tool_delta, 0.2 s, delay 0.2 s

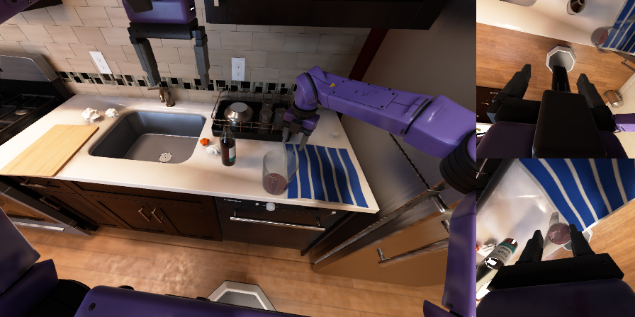R 197 422 446, 2 100 3, 81 0 -59, 52. L -118 154 349, 0 100 0, 99 0 -12, 94. Camera 1505, 0 75 66, 100 0 0

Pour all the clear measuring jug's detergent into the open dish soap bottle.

R495500565500511500500 L500500500
